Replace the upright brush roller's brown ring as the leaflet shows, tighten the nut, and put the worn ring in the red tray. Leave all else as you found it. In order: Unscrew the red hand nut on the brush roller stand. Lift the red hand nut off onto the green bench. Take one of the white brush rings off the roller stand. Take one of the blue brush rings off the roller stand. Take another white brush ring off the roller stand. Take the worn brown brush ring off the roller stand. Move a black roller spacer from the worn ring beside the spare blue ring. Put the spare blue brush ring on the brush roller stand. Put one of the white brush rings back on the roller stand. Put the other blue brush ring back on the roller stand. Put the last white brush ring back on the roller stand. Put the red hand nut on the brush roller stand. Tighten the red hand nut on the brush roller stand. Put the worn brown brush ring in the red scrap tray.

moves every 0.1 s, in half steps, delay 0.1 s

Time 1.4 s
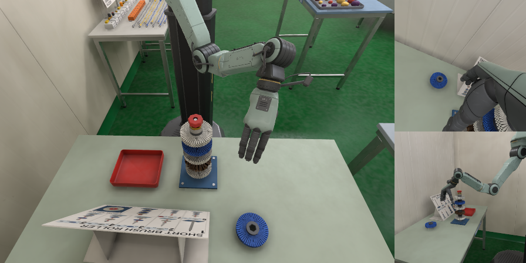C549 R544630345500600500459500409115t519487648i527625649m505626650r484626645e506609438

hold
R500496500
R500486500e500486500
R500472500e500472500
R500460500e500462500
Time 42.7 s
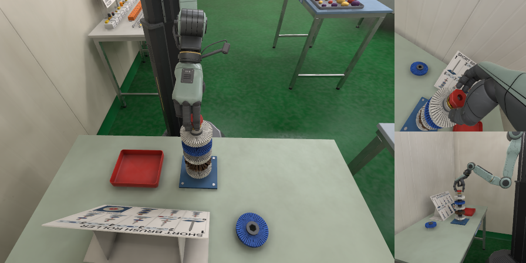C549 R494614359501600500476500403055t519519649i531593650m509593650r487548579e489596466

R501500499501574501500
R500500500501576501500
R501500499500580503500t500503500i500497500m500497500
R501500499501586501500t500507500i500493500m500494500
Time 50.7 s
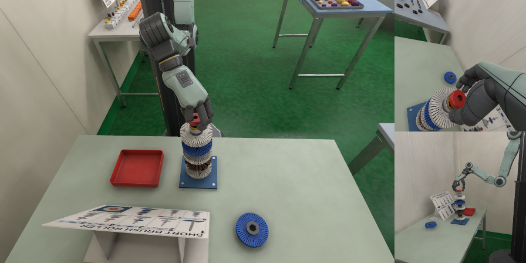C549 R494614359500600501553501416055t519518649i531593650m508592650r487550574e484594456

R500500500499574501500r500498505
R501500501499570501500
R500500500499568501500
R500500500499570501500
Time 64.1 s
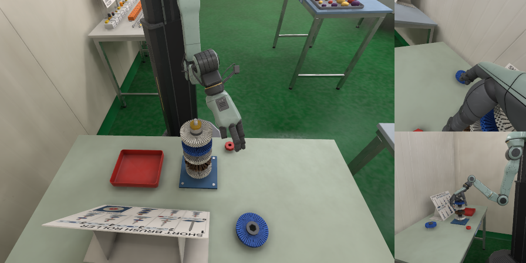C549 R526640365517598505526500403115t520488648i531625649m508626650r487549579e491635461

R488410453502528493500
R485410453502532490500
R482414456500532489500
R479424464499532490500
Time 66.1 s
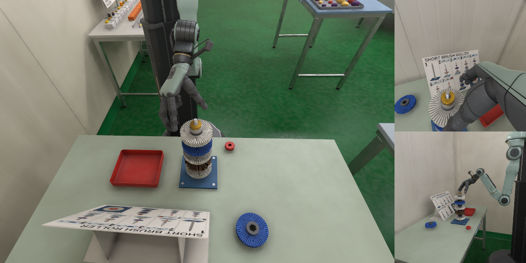C549 R488618365534586463426500433115t520487647i531626649m508626650r487549579e488636466

hold
R510514493
R517530483
R519540479500502500500
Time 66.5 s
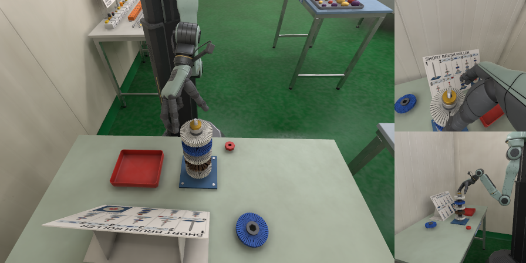C549 R490621364534587463426500433115t520487647i531626649m508626650r487549579e488636466

R517544480
R514538486
R510528490t500504501i500498500m500498499
R504516496t500507501i500495501m500495499
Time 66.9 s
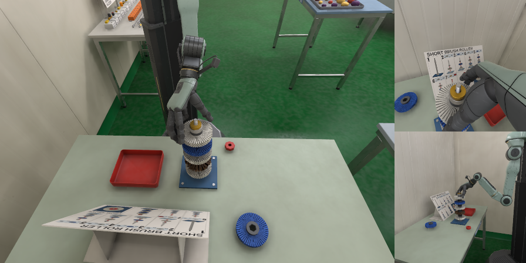C549 R493629360533587463425500434115t520487647i531625649m508626650r487549579e489636470

R501508499t500510501i500493501m500492500
Rt500509500i500494500
Rt500497500i500497500m500494500
Rt500505503i500497501m500496500
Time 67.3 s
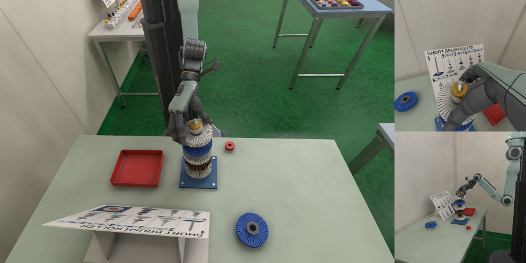C549 R494631360534587463425500434109t520492647i531619650m508619650r487549579e489636471

Rt500522506i500490503m500489501r500500497
Rt500538504i499483503m500483500
Rt500540503i499480503m500480500r500500496
Rt500539502i499479502m500479499r500500497
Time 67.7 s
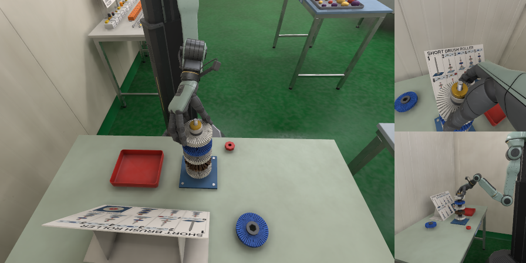C549 R494631359533587463425500434103t520496650i531618651m508618650r487549576e489636471

Ri499478502m500478499r500500497
R499496499r500500497
R499476499r500501497
R500448500r500501497
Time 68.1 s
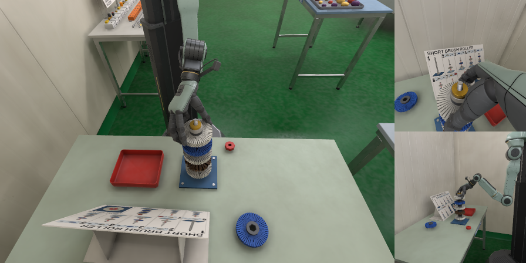C549 R493630359533587463425500434102t519496650i531617651m508617650r487549572e489636471

R499418501
R499402501t502538502r500501497
R500414500
R501440499
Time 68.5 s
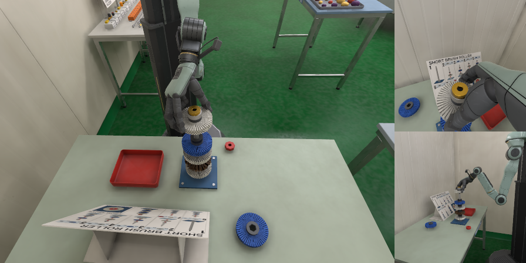C549 R493612359533586462425500434102t519496650i531617651m508617650r487550569e490634458

R500468500r499501499
hold
hold
hold
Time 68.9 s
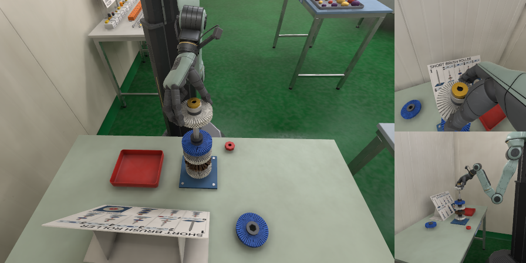C549 R493607359533587463425500434101t519496650i531617651m508617650r486551567e491632450

R523496503
R549496508500498500500t503537502i498479502
R576498512
R593498515500498500500
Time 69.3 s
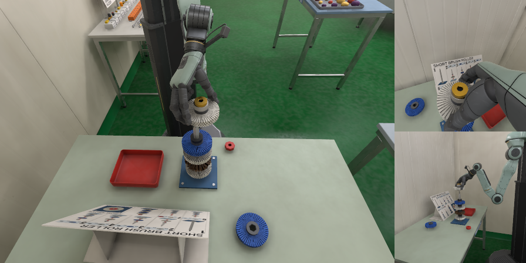C549 R500607360534587463426500433102t519496650i531617651m508617650r486551567e493632450

R600500517500496500500
R596506515
R579524512
R558546511500498500500
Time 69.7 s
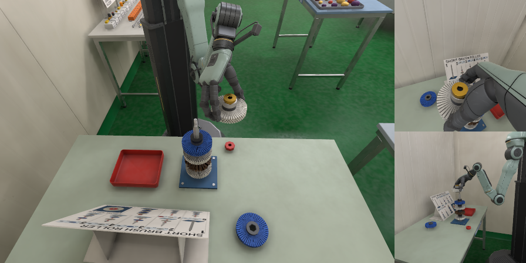C549 R522608364534587463427500432102t520496650i530617651m508617650r486551567e501632451

R538572508500496500500
R527590505500496497500
R523598506
R521600505499498499500
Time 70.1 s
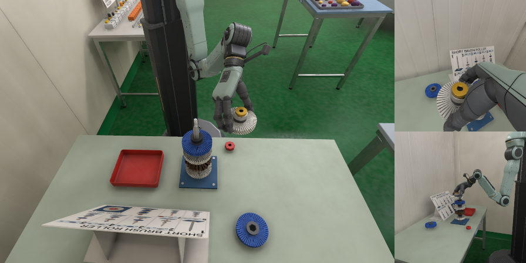C549 R531625365534587464428500431102t520496650i530617651m508617650r486551567e499635463

R523600503499496499500
R523600506
R523600506500498500500
R521600505500498500500
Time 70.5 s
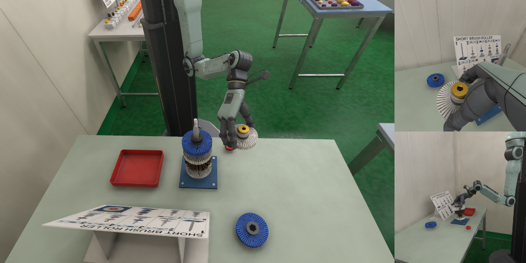C549 R536648366535587465429500429102t520496650i530617651m508617650r486551567e492637474

R521600505499498499500
R521600505
R521600505500498500500
R520598503
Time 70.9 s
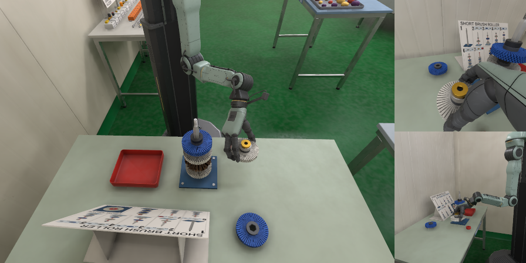C549 R541671367535587465430499428102t520496650i530617651m508617650r486551567e489637479

R511586503500498497500
R503572500t501527503i499484502m500484500
R499554499t500509502i500495501m500494500
R497534500t500499500i500501500m500501500
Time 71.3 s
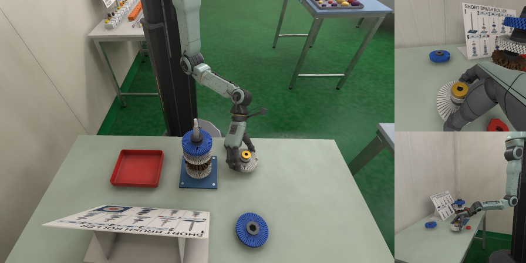C549 R544689367536587466431500427102t520495650i530617651m508617650r486551567e489637480

R497514500
Ri500501500m500501500
Rt500502500i500501500m500501500
Rt500499500i500502500m500503500
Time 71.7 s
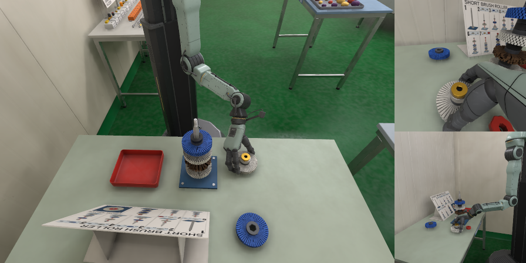C549 R544692367537586465431500427107t520493649i531619650m508619650r486551567e489637479

Ri500503500m500504501
R500500500m500503500
Rm500501500
hold
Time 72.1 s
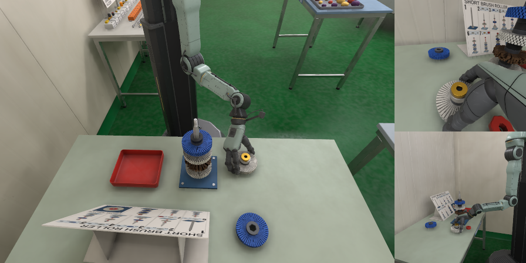C549 R544692367537586466431500428111t520492649i531621650m508623650r486551567e489637479

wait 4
Ri500502499
hold
hold
R491480508
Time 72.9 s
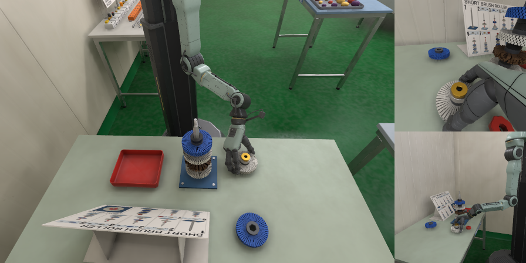C549 R544692367537586465431500428111t520491649i530620651m508623650r486551567e489637479

R484456515t500501500i500504499
R476430515t499500500m500501500r500499502
R474410511500502500500t499497499m500503499r500498506
R479402498t500496499i500502499r501497508
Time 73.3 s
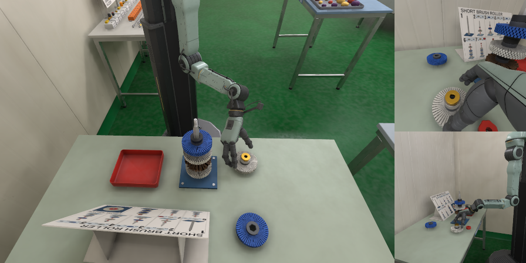C549 R540680370537586465431500428113t520491649i530623650m508623650r486551569e486637483

R485400484501502501500r501498508
R486398477t500498499i500502499r500499506
R489398477500502500500
R488396479
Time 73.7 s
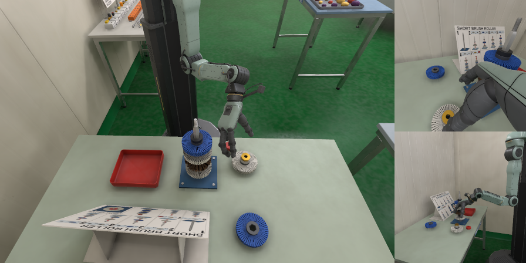C549 R536658367536587465430500429115t520488648i530620651m508626650r486548578e488637481

R488396479500502500500t500499500
R488398479501502501500
R486398477501502501500
R482398479500502500500
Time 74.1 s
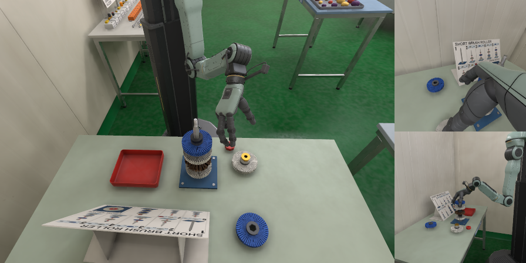C549 R533635362535587465429500430115t520487647i530620651m508626650r486548579e494636470

R475402480500504500500r500500501
R456410487
R436424492
R418446499499502501500
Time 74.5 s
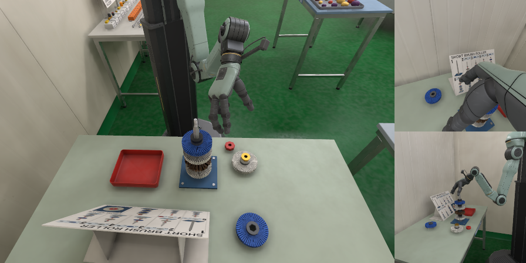C549 R525614359535586464428500431115t520487648i530620651m508626650r486548580e501633455

R405468506499504501500
R397488511501504501500
R398502513
R412524513500502500500
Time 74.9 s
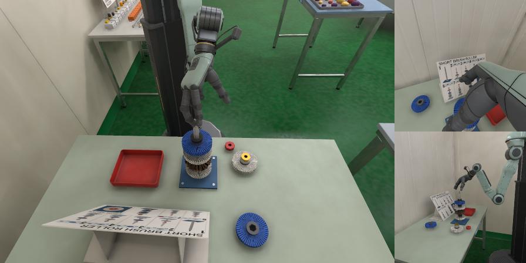C549 R504608361534587463426500432115t520487648i530620651m508626650r486548580e495632451

R432546510
R459572507
R482590504
R496594501499502501500
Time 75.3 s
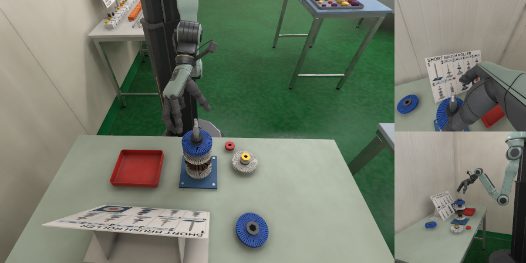C549 R491621363534587464426501432115t520487648i530620651m508626650r486548580e489635463

R503586497
R509572492
R513556487
R514544486
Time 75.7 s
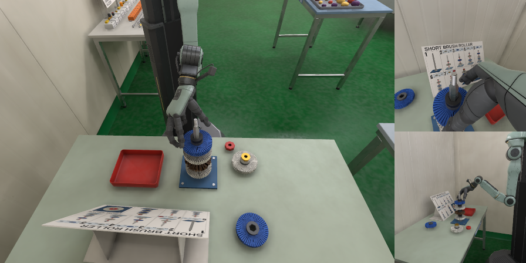C549 R491638361534587463426500433115t520487648i530620651m508626650r486548580e488637478

R513532487t500501500i501502499m500497500
R507518493t500505501i501498499m500494500
R503508497t500508501i501495499m500491500
R501504501t500508501i500504499
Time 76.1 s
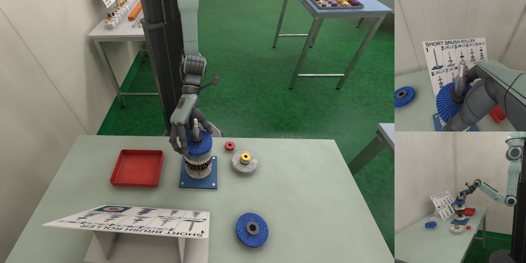C549 R493644359533587463426500433110t520491648i531618651m508621649r486548580e488637479

Rt499501500m500494500
Rt499507502i499495501r500500499
Rt500523503i499483502m500488501r500500497
Rt501539501i499478501m500481500r501500496
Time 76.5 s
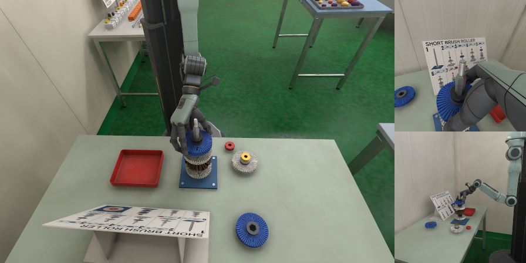C549 R493644359533587463426500433104t520495649i530618651m508617649r486548579e488637480

Rt501543499i499480501m500479499r501500496
Rr500500496
Rt501539500r500500497
R500496500t501536500i499481502m499480499r500500497
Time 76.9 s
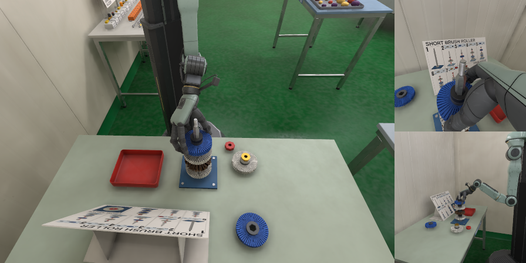C549 R493644359533587463426500433100t520497649i530617650m508617650r487548574e488637480

R500480500t501535501i499482502m499481500r500501497
R500460500t500534501r500501497
R499438499i499483502r500501497
R500420500m500482499r500501498
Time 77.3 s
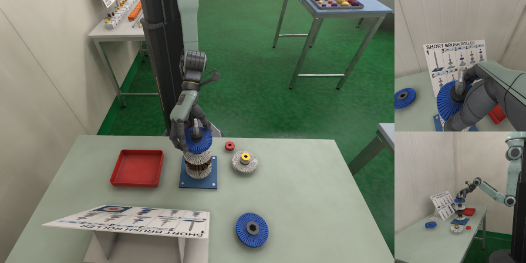C549 R493638359533587463426500433100t520497649i530617650m508616650r487549570e488637478

R499410501
R500410500r500502499
R500414500
R500420500
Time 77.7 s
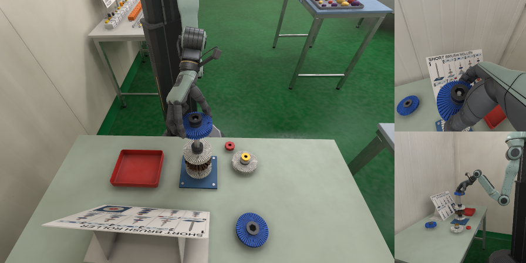C549 R493619359533586462425500433100t520497649i530617650m508616650r487551568e489636464

R500436500
R500458500
R500478497
R500492500
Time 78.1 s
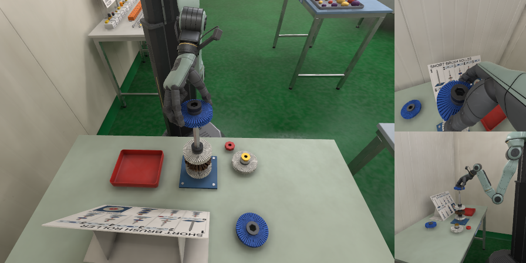C549 R493607359533586462425500433100t520497649i530617650m508616650r487551568e491632451

hold
hold
R523492492
R548484484
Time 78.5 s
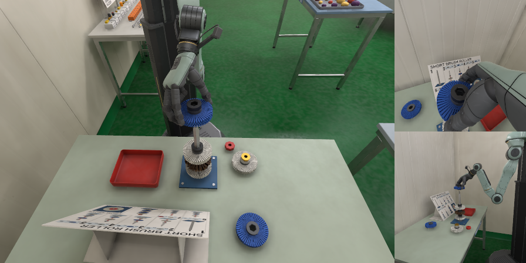C549 R494607359533587463426500433100t519497649i530617650m508616650r487551568e491632450

R575488477500498500500
R594500470500496500500
R594524470500496500500
R587548474500496500500
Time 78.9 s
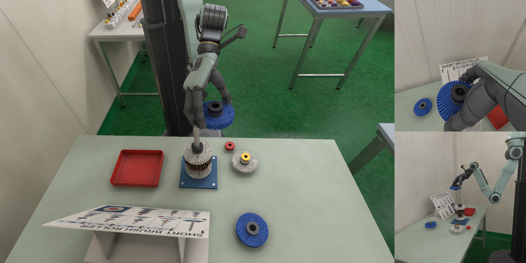C549 R511606353534587463427500432100t519497649i530617650m508616650r487551568e497630444

R574570478500496500500
R564584480499496499500
R560588481499496499500
R560588484499496499500
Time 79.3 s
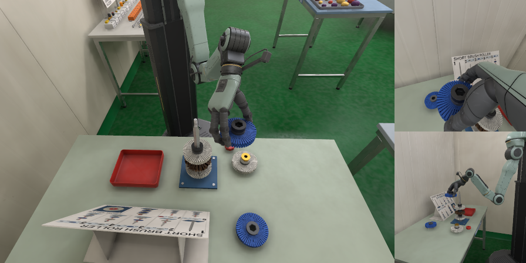C549 R528622348534587465429500430100t519497649i530617650m508616650r487551568e501631450

R560590484499496499500t502534501i500482502
R558590482499496499500
R558590482
R558590482499496499500
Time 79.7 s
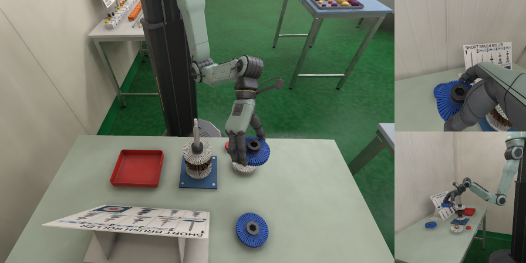C549 R541642344535587466431500428100t520497649i531617650m508616650r487551568e502633455

R560590481
R557588481500498497500
R557588481501496499500
R560588481500496500500
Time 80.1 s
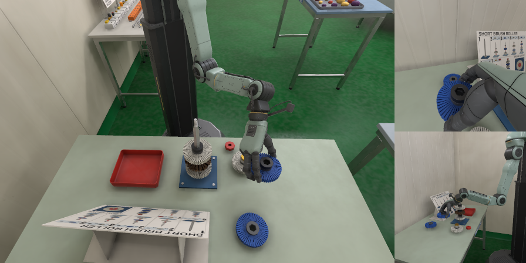C549 R555661340537587467433500426100t520497649i531617650m508616650r487551568e505632455

R558588482499498499500
R551586484499498499500
R531584489
R514576495t501525502i499487502m499486500
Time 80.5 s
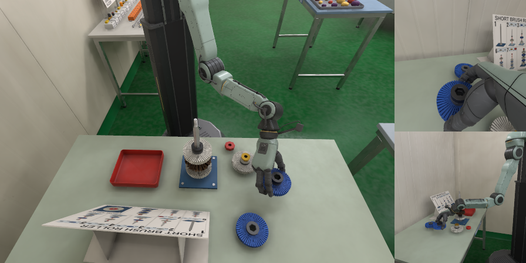C549 R567681336537587467434500425100t520497649i531616650m508616650r487551568e511629450

R503556500t500508501i500496501m500495500
R497538500t500499500i500501500m500501500
R497518500
R497504500i500501500m500501500
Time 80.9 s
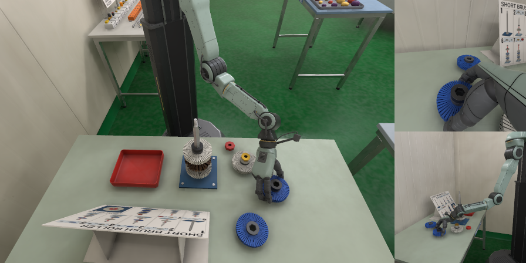C549 R568692335538587467434500425104t520494649i531618650m508618650r487551568e513628447

Rt500501500m500501500
Rt500498500i500502500m500503500
Rt500494499i500505499m500508500r500499503
Rt500493498i500505499m500507500r500498507
Rt500496499m500504500r500497508
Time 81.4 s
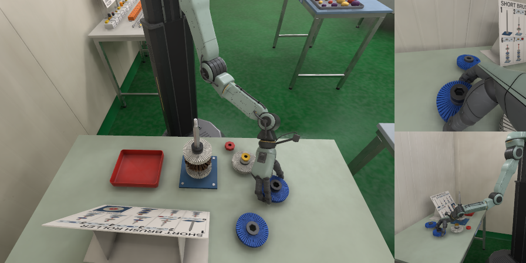C549 R568692336538587467434500425112t520491649i531621650m508622650r487551569e513628447

Ri500502500r500499506
Rr500499505
Rr500500503
R500496500
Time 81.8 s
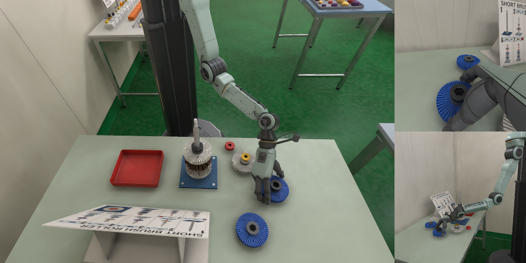C549 R568692335538587467434500425115t520487647i531626649m508626650r487549578e513628447

R500478500
R497454500
R483430503
R466416505
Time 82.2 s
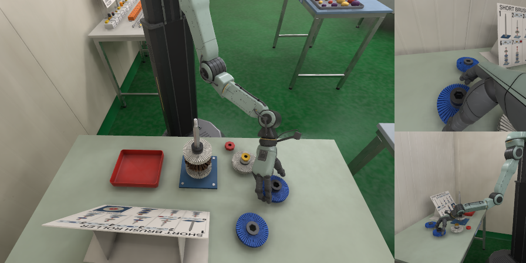C549 R568687335538587467434500425115t520487648i531625649m508626650r487548579e512629448

R449414508500502500500
R438418508
R433420506500502500500
R432422508500504500500
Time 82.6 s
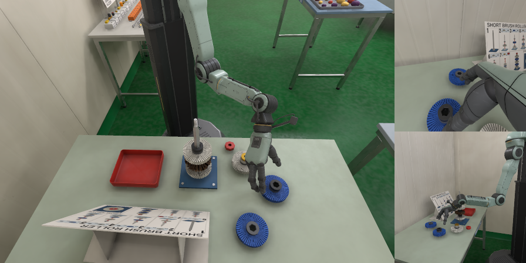C549 R558668337537586467433500425115t520487648i531625649m508626650r487548579e506631453

R431422509500504500500
R432422508501504501500
R429420508501504501500
R432422508
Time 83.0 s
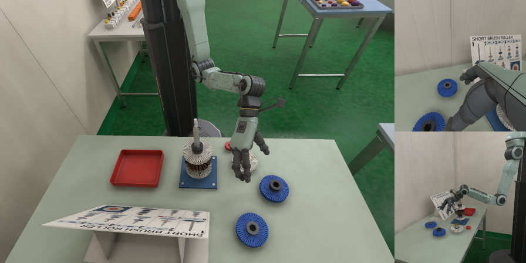C549 R542651339537586466431500427115t520487648i531625649m508626650r487548579e502633455

R432422508500504500500
R432420508
R432420508501504501500
R431422509501504501500
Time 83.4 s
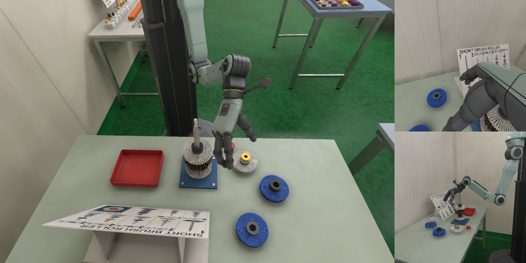C549 R527633341536586464430500429115t520487648i531625649m508626650r487548579e499633453

R431420509
R431424512501504501500
R426434524
R423450541500504500500
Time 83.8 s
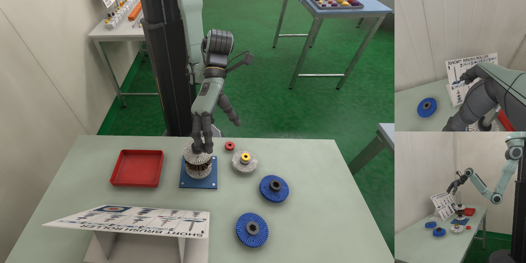C549 R512616344535586464428500431115t520487648i531625649m508626650r487548579e497631446

R426472558500504500500
R431496570501504501500
R445528561
R463554545501502501500
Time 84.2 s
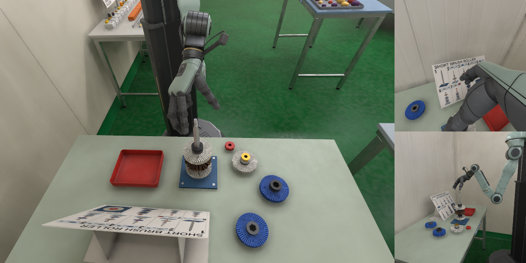C549 R496609356534586463426500433115t520487648i531625649m508626650r487548579e491632450

R480580525
R491598508
R499606501
R500604500
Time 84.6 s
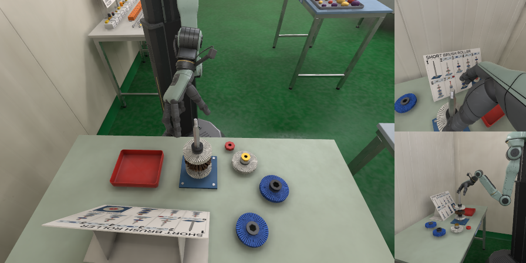C549 R490625363533587463426500433115t520487648i531625649m508626650r487548579e489636470

R500596500
R503586497
R507570493
R511556489
